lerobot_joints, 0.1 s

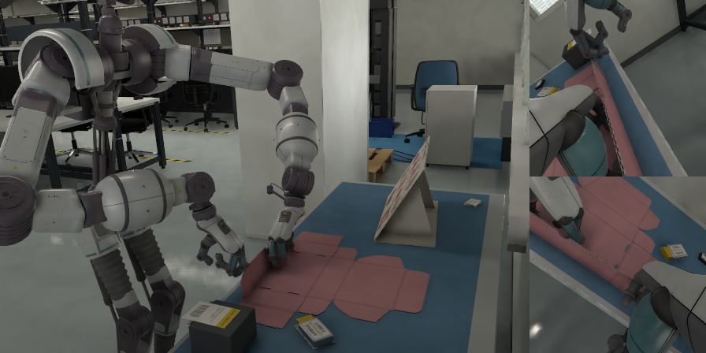R joints 48 53 -69 122 36 -78 64, 469 -169 63, -33 -1 -94, 94 4 -33, 30, tips 24 24 134, 24 93 136, 8 54 93. L joints 89 35 -121 94 101 -24 -42, 565 48 4, 0 6 -100, -4 100 6, 29, tips 24 -23 134, 25 -91 135, 9 -54 93. Torso joints 549. Base. Camera 1150 -1190 714, -43 85 -30, 90 44 -6
{"right_j1.pos": 47.9, "right_j2.pos": 53.0, "right_j3.pos": -69.0, "right_j4.pos": 121.6, "right_j5.pos": 36.1, "right_j6.pos": -77.6, "right_j7.pos": 64.0, "right_grip.pos": 25, "right_thumb_x.pos": 24.1, "right_thumb_y.pos": 23.6, "right_thumb_z.pos": 134.0, "right_index_x.pos": 24.1, "right_index_y.pos": 93.3, "right_index_z.pos": 136.2, "right_middle_x.pos": 8.2, "right_middle_y.pos": 54.3, "right_middle_z.pos": 93.0, "left_j1.pos": 88.6, "left_j2.pos": 34.9, "left_j3.pos": -120.6, "left_j4.pos": 93.9, "left_j5.pos": 101.4, "left_j6.pos": -24.4, "left_j7.pos": -42.5, "left_grip.pos": 25, "left_thumb_x.pos": 23.8, "left_thumb_y.pos": -23.3, "left_thumb_z.pos": 134.2, "left_index_x.pos": 24.6, "left_index_y.pos": -91.5, "left_index_z.pos": 134.5, "left_middle_x.pos": 8.6, "left_middle_y.pos": -54.4, "left_middle_z.pos": 93.0, "t1.pos": 548.6, "forward.pos": 0.0, "left.pos": 0.0, "turn_left.pos": 0.0}

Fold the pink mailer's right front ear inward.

{"right_j1.pos": 49.1, "right_j2.pos": 52.2, "right_j3.pos": -68.2, "right_j4.pos": 117.4, "right_j5.pos": 37.9, "right_j6.pos": -75.8, "right_j7.pos": 60.9, "right_grip.pos": 25, "right_thumb_x.pos": 24.2, "right_thumb_y.pos": 23.4, "right_thumb_z.pos": 134.0, "right_index_x.pos": 23.8, "right_index_y.pos": 94.0, "right_index_z.pos": 136.0, "right_middle_x.pos": 8.6, "right_middle_y.pos": 54.3, "right_middle_z.pos": 93.2, "left_j1.pos": 88.4, "left_j2.pos": 34.6, "left_j3.pos": -120.9, "left_j4.pos": 93.4, "left_j5.pos": 101.3, "left_j6.pos": -24.5, "left_j7.pos": -42.5, "left_grip.pos": 26, "left_thumb_x.pos": 24.3, "left_thumb_y.pos": -23.0, "left_thumb_z.pos": 134.6, "left_index_x.pos": 24.4, "left_index_y.pos": -93.2, "left_index_z.pos": 136.4, "left_middle_x.pos": 8.9, "left_middle_y.pos": -54.3, "left_middle_z.pos": 93.5, "t1.pos": 548.1, "forward.pos": 0.1, "left.pos": 0.1, "turn_left.pos": 0.0}
